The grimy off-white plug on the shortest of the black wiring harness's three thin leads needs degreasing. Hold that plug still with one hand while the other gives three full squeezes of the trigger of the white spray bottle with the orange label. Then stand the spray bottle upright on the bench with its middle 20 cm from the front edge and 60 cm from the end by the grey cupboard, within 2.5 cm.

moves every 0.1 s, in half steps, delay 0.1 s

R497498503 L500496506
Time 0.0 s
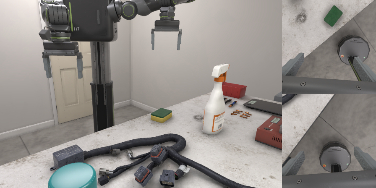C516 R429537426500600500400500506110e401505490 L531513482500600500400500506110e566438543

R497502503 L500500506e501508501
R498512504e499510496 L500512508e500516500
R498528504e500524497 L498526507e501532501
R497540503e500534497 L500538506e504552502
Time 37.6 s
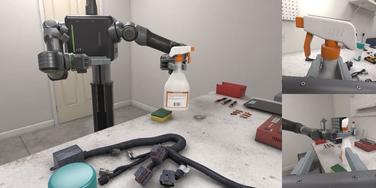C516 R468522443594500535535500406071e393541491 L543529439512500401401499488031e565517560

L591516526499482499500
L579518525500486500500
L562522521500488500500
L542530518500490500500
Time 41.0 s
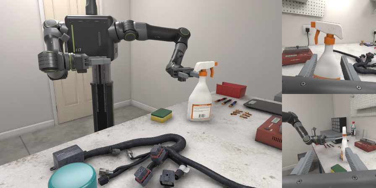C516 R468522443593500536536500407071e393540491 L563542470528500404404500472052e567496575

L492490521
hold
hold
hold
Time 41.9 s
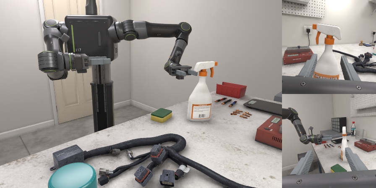C516 R468522443594500535535500406071e393540491 L561541474529500404404500471052e568488572

hold
hold
hold
hold
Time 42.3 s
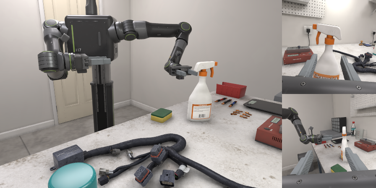C516 R468522443594500535535500406071e393540491 L562541474529500404404500471052e568488572

hold
hold
hold
hold
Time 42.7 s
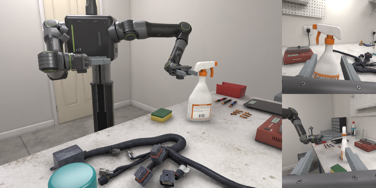C516 R468522443594500535535500406071e393540491 L562541474529500404404500471052e568488572

done
